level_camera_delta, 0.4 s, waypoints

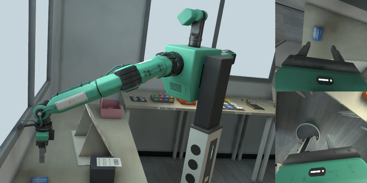R 382 409 2100, 0 100 -1, 67 0 74, 36. L -342 613 1045, 0 100 1, -25 -1 97, 74. Base. Camera 737, 3 26 97, 99 -12 0

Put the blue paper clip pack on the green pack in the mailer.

R500500500 L491554469500500500500 B500500500
